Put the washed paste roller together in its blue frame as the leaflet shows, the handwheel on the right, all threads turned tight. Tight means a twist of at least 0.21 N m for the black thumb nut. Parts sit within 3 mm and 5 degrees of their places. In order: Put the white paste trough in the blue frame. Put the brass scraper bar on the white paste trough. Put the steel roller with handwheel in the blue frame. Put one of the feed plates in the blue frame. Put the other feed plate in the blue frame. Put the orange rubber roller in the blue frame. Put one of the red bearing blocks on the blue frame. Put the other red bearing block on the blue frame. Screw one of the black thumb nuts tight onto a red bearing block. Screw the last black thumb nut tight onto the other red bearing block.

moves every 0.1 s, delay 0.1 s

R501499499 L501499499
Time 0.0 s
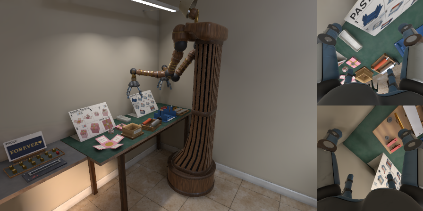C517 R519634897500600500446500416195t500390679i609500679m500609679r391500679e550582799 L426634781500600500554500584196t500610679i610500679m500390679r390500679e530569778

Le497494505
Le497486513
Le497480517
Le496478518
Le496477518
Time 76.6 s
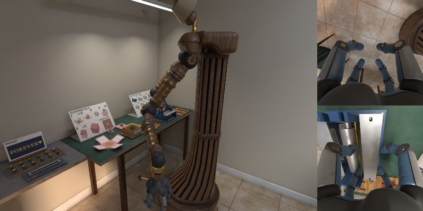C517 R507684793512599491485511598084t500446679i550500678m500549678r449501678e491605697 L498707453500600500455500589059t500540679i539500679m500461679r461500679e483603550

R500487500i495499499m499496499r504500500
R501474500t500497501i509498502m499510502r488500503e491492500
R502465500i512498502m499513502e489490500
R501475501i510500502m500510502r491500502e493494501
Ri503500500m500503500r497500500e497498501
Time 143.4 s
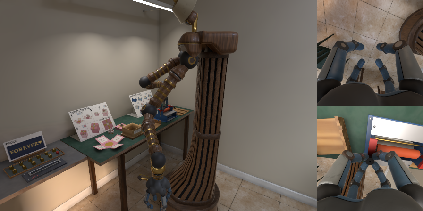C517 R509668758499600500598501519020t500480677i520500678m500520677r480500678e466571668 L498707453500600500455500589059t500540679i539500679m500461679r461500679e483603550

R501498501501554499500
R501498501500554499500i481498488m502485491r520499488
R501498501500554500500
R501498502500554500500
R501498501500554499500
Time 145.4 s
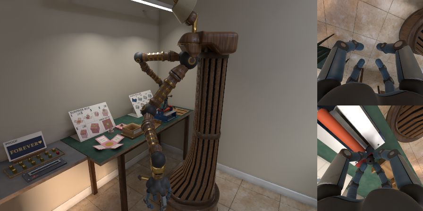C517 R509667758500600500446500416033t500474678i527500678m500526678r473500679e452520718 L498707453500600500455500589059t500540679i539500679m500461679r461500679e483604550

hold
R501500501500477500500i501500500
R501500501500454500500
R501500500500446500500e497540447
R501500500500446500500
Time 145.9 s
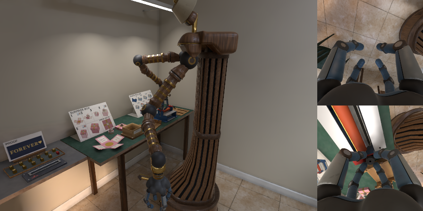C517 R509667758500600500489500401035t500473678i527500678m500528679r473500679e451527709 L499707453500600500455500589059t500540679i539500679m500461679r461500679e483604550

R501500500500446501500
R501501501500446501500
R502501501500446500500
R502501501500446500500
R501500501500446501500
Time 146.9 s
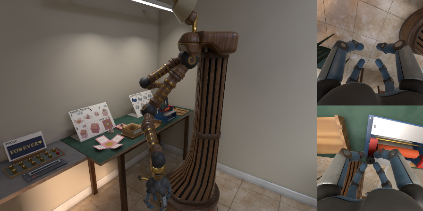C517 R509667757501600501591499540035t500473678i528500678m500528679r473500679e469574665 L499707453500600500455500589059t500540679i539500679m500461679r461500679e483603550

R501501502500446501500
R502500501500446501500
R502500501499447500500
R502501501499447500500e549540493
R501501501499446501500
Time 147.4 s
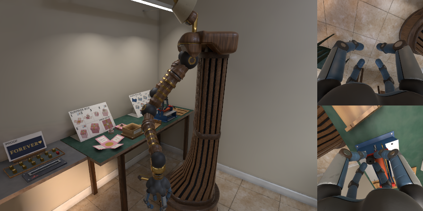C517 R509667758501600501511499599035t500473678i528500678m500528679r473500679e492597655 L499707453500600500455500589059t500540679i539500679m500461679r461500679e483603550

R502500501499446501500
R502500501499446501500
R501501501499447501500
R501501501499447501500e548524510
R502500501500446500500t500502500i498500500m500496499r502500500
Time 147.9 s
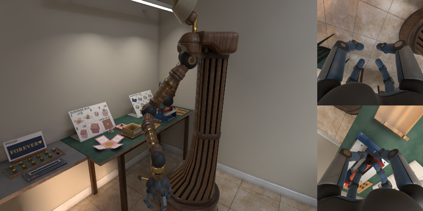C517 R509667757500600500419500559035t500473678i528500678m500528679r473500679e520615656 L499707453500600500455500589059t500540679i539500679m500461679r461500679e483603550

R502500502500446500500t500507500i492500500m500491499r508500500
R501500501499454501500t500511500i489500500m500488500r512500500
R501500501499493501500t500508500i491500500m500493500r508500500e506503505
R501500501499534500500t500501498i497500497m501495496r505500496
R501502501499552500500t500506494i489500491m500486490r513499490
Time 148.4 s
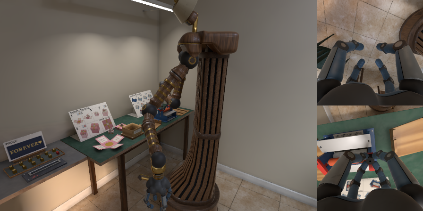C517 R509667758500600501400500507024t500479680i522500680m501522681r478501681e537622661 L499707453500600500455500589059t500540679i539500679m500461679r461500679e483603550

R501502500500556500500t500512490i481501486m499479485r520499485
R501500500500556500500t500511493i482501489m498480488r518499489e454477488
R501498500500556500500i484502491m498482489
R501498500500555500500i484503491m497482490r517498491
R501498500501555500500
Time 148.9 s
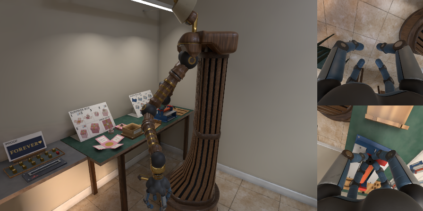C517 R509668758500600499456500590021t500480677i521499677m502521677r480501677e514612656 L498707453500600500455500589059t500540679i539500679m500461679r461500679e483603550

R501498500501556500500r517497491e449464499
R501498500500556500500
R501498500500555499500
R501498500500555499500
R501498500500556500500
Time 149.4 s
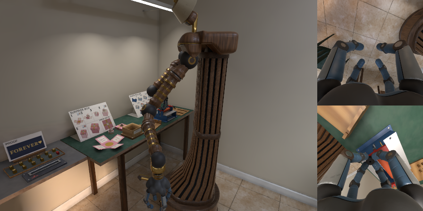C517 R509668758500600500556500583021t500480677i521499677m501521677r480501677e486592657 L498707453500600500455500589059t500540679i539500679m500461679r461500679e483603550

R501498500500556500500i484504490m496482489r516497490
R501498501500555499500
R501498501500555499500
R501498500500555500500
R501497500500555500500e475456528
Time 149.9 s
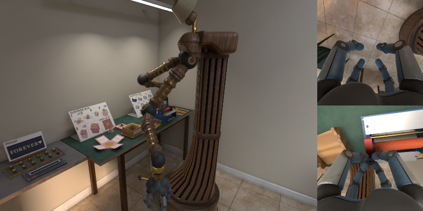C517 R509668758500600500600500493021t500479677i521499677m501520677r480501677e464568670 L498707453500600500455500589059t500540679i539500679m500461679r461500679e483603550

R501497501500556499500
R501497501500556499500i484505491m496482490r516496491
R501497500500555500500
R501497500500555500500
R501497501499555500500
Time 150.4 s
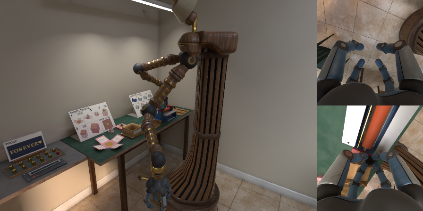C517 R509668758499600501544501410021t500479677i521500676m500520677r480500677e453545689 L498707453500600500455500589059t500540679i539500679m500461679r461500679e483603550

R501497501499555500500t500508496i488503494m497487493r512498494
R501497501500555499500t500503499i496501498m499495498r504499498
R501497500500551499500t500499500i501500500m501500500r500500499
R501498501499532500500t500499500i501500500m500501500r499500500
R501498501499511500500t500498499i502500499m500502499r499500499
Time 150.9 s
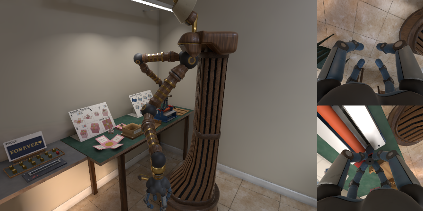C517 R509668758500600501450501414024t500477678i522500677m501521678r478500677e451523714 L499707453500600500455500589059t500540679i539500679m500461679r461500679e483603550

hold
Ri501500500
R501500500500496500500
R501500501500477500500
R502500501500456500500t500499501i501500501m500502501r498500501
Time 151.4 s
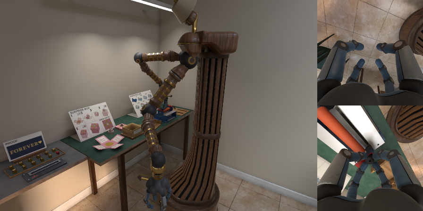C517 R509667758500600500452500412027t500476677i524500677m501523677r477500677e452521716 L498707453500600500455500589059t500540679i539500679m500461679r461500679e483603550

R502500500500447500500
R501500500500446500500
R501500500500446500500t500499501i501500501m500502501r498500501
R501501501500446501500t500498501i502500501m499502501r498500501
R502501501500446501500i502500501m499503501r497500501
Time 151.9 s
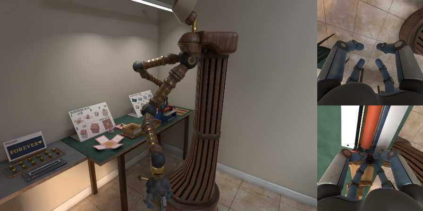C517 R509667757501600500550499413031t500474678i525500678m501525678r475500678e452540693 L498707453500600500455500589059t500540679i539500679m500461679r461500679e483603550

R502500501500446501500
R501500501500446501500t500499500i502500500e522545461
R501501501500447501500
R502501501500447501500i501500500
R501501501500446501500
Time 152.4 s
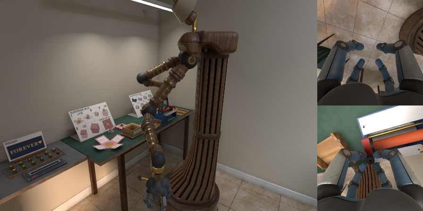C517 R509667758501600500600499500035t500473678i527500678m500528679r472500679e462565671 L498707453500600500455500589059t500540679i539500679m500461679r461500679e483603550

R502501501500446501500
R502500501500446501500
R501500501499446500500
R501501502499447500500
R502501501499447501500
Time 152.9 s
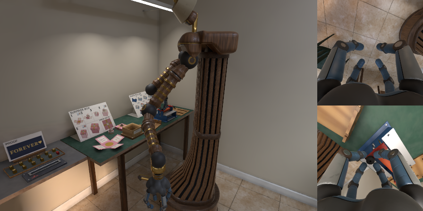C517 R509667757501600500550499587036t500472678i528500678m500528679r472500679e483589658 L499707453500600500455500589059t500540679i539500679m500461679r461500679e483603550

R502500501499446501500e549539493
R501500501500446501500
R501501501499446501500
R502501501499447501500
R502501502499447501500
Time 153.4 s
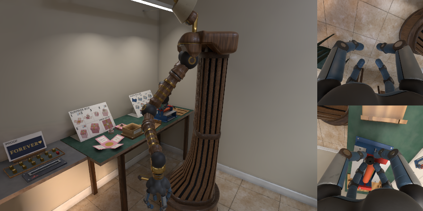C517 R509667757501600501450500587036t500472678i528500678m500528679r472500679e510609654 L499707453500600500455500589059t500540679i539500679m500461679r461500679e483603550

R501500502499446500500e549525511
R502500501499446500500t500502500i498500500m500497500r503500500
R502500501499446501500t500508500i492500500m500492500r508500500
R501500501499454501500t500511500i489500500m500488500r512500500
R501500501500493501500t500508500i491500500m500492500r508500500e506504504
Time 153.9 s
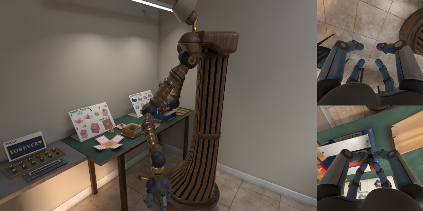C517 R509667758500600501400500501027t500477679i524500679m500524679r476500679e535621660 L499707453500600500455500589059t500540679i539500679m500461679r461500679e483603550

R501501501500534500500t500504497i493500496m500492495r509501495
R501501500499552500500t500511492i483500488m500481487r519500487
R501501501499556500500t500518487i474501481m499471480r528500480e457481488
R501500501500556500500t500517490i475501484m500472482r527499482
R501499500501556500500m499474483
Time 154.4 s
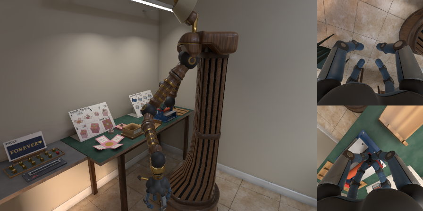C517 R509668758500600499423500564020t500481677i520499677m500520678r480500678e525618658 L498707453500600500455500589059t500540679i539500679m500461679r461500679e483603550

R501499500501555500500i476501485r526499484e449471493
R501499501500555500500m499473483
R501499501500555500500
R501499501500556500500
R501499501500556499500e453459507
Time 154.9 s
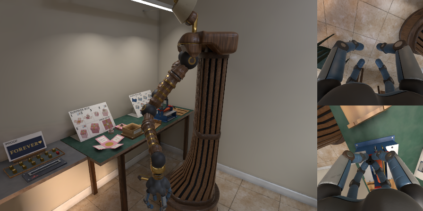C517 R509668758499600500517500599020t500481677i519500677m500520678r480500678e496601656 L498707453500600500455500589059t500540679i539500679m500461679r461500679e483604550

R501499500500555499500
R501499500501555500500
R501499500501555500500
R501499500500555499500
R502499500500555499500
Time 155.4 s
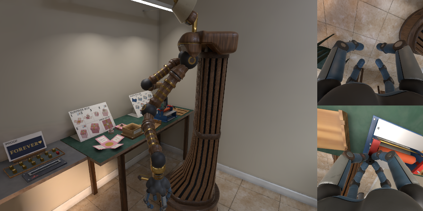C517 R509668758499600500594500534020t500481677i520499677m501520678r480500678e472578663 L498707453500600500455500589059t500540679i539500679m500461679r461500679e483603550

R502498500500555500500t500516490i476502485m498473483
R502498500500555500500
R501499500500555499500
R501498500499555499500
R501498500499555500500
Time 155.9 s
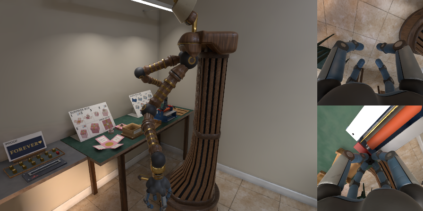C517 R509668758500600500570500428020t500480677i520499677m500520678r480500678e454549685 L498707453500600500455500589059t500540679i539500679m500461679r461500679e483603550

R501499500500555500500
R501498500500555500500i476503485m497474483r525498484
R501498500500556500500e496459542
R502498500499556499500
R502498500499551500500i476506485m494474484r525496484
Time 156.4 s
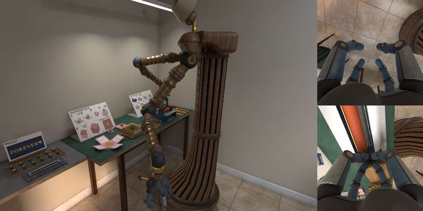C517 R509668758500600501482501402020t500480677i520497677m503519678r481502678e451532703 L498707453500600500455500589059t500540679i539500679m500461679r461500679e483603550

R502498500499532500500
Ri475509485m490474484r524492485
R502498499
Ri475510484m488474483r524490485
R502498499500502500500t500513493i480508489m496480488r518493489
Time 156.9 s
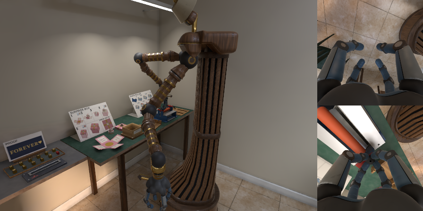C517 R509668758500600500448500415020t500480677i521496678m505520678r482503677e452522716 L498707453500600500455500589059t500540679i539500679m500461679r461500679e483603550

Rt500505498i493503497m497493497r506498497
Rt500499500i501500500m500501500r500501500
Rt500499500r499500500
Rt500498499i501501499m499502499r498500499
Rt500498499i502501499m499502499r498499499
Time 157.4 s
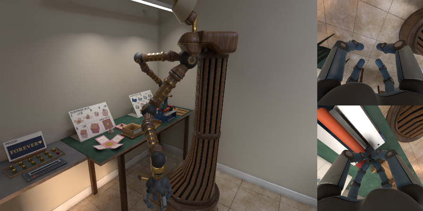C517 R509668758500600500446500416024t500478678i522495678m505522678r479504678e452522717 L498707453500600500455500589059t500540679i539500679m500461679r461500679e483603550

Rt500495499i506501500m499506500r494499499
Rt500494500i506502501m497506501r493497500
Rt500496501i505503501m497505501r494497501
Rm497503501
Ri501502501
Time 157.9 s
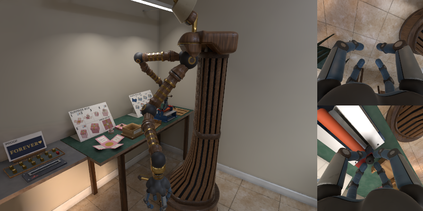C517 R509667758500600500446500416037t500471678i528499678m502528678r471501678e452521717 L498707453500600500455500589059t500540679i539500679m500461679r461500679e483603550

hold
Rm499501500
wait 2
R501490501
R503481504500499500500t500499500
R509484518500493500500t500500501
R514493534500486500500
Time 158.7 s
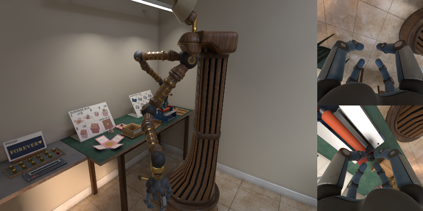C517 R510662759500600500448500415039t500471678i529500679m500529679r471501678e452518717 L498707453500600500455500589059t500540679i539500679m500461679r461500679e483603550

R517498544500483500500
R519500547500482500500
R520501548500482500500
R520501547500482500500
R519500546500482500500
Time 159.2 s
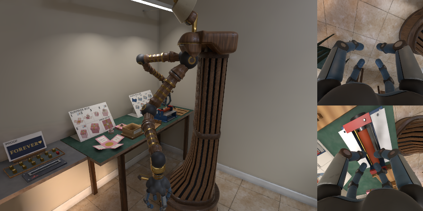C517 R519662784500600500479500402038t500471679i529500679m500529679r471500678e456526730 L498707453500600500455500589059t500540679i539500679m500461679r461500679e483603550

R519500546501482501500
R520500546501482501500
R520500546501482500500e517517528
R519500547501482500500e519513530
R519500547501483500500
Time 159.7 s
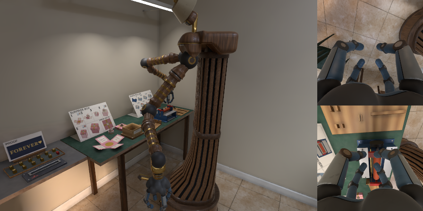C517 R529662809500600500514500401038t500471679i529500679m500529679r471500678e464537747 L499707453500600500455500589059t500540679i539500679m500461679r461500679e483603550

R519500546501483500500
R519500545501482500500
R519500545501482501500e525512528
R519500546501482501500e528509530
R520500546501482500500e529509528
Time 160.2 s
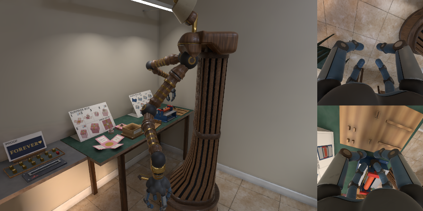C517 R539662835500600499547499412038t500471679i529500679m500529679r471500678e478545764 L498707453500600500455500589059t500540679i539500679m500461679r461500679e483603550

R519499546501482500500e530510526
R519499545501482501500e532510525
R518500544501482501500e535508526
R517504541502482500500e535508524
R515509537502482500500
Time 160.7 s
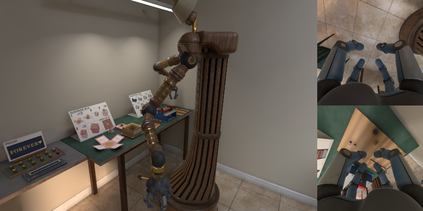C517 R549663861500600499575499434038t500471679i529500679m500529679r471500678e497550780 L499707454500600500455500589059t500540679i539500679m500461679r461500679e483603550

R512516529501482501500
R509522522501482501500
R507529515502483501500
R504533508502484501500
R502529503502487501500
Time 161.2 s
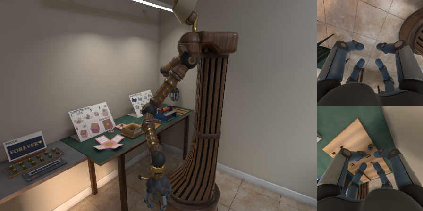C517 R554675874500600498593499463038t500471679i529500679m500529679r471500678e517559788 L499707454500600500455500589059t500540679i539500679m500461679r461500679e483603550

R500521500502491501500e511511500
R499511499502495500500
hold
hold
hold
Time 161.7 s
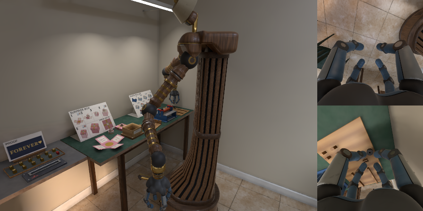C517 R554683875500600500597500475038t500471679i529500679m500529679r471500678e522565788 L498707454500600500455500589059t500540679i539500679m500461679r461500679e483603550

hold
hold
hold
R501498499
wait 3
R501508498
R502518497
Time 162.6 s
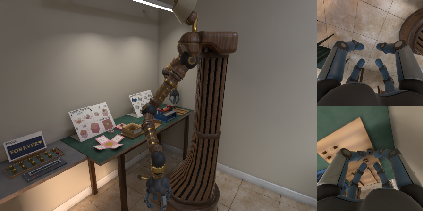C517 R554683875500600500597500475038t500471679i529500679m500529679r471500678e522565788 L499707454500600500455500589059t500540679i539500679m500461679r461500679e483603550

R502526497500500501500
R500528498
R501524498
R501516499
R500507499
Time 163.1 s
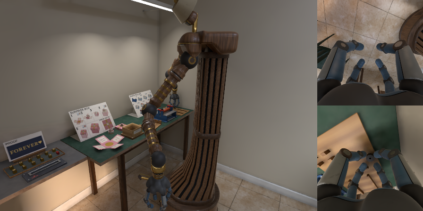C517 R554697874500600500597500475038t500471679i529500679m500529679r471500678e533573788 L499707454500600500455500589059t500540679i539500679m500461679r461500679e483603550

hold
hold
R501499499t500504500i497500500m500498501r501500501
Rt500510500i491500500m500492501r507500501
Rt500513499i488500500m500488500r511500500
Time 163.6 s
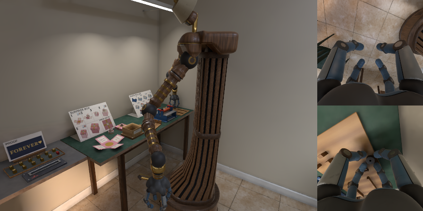C517 R554699874500600500597500475038t500472679i528500679m500529679r471500679e535574787 L498707454500600500455500589059t500540679i539500679m500461679r461500679e483603550

Rt500507499i488500499m500487499r513500499
Rt500503499i497500499m500496499r506500499
Rt500505498i494500497m500493497r504500498
Rt500511495i485501492m500485492r512500493
Rt500516491i477501487m500477486r520500488
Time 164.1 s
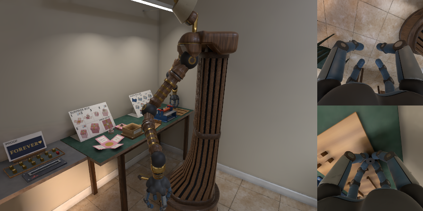C517 R554699874500600500597500475022t500480680i521499680m500522681r479500680e535574787 L499707454500600500455500589059t500540679i539500679m500461679r461500679e483603550

Rt500517490i475500485m500474484r522500486
Ri476500486m500475485
hold
Rr521500488
hold
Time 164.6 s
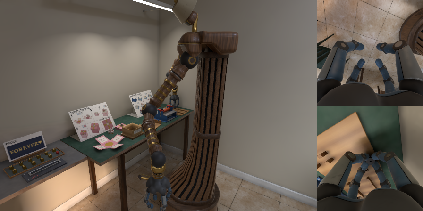C517 R554699874500600500597500475020t500482679i520500679m500521680r480501678e535574787 L499707454500600500455500589059t500540679i539500679m500461679r461500679e483603550

R501497499
R501491499
R501482499e484488502
R501470499e476481503
R500460499e471477502
R500453499e470474502
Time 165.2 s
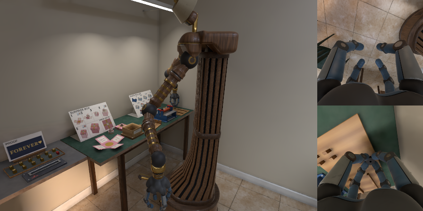C517 R555692874499600501597501475020t500482679i520500679m500521680r480501678e527569788 L498707454500600500455500589059t500540679i539500679m500461679r461500679e483603550

R501450498e472473502
R501451495e473474499
R500455492499499499500e474476497
R499467488499496499500
R498479485499492500500
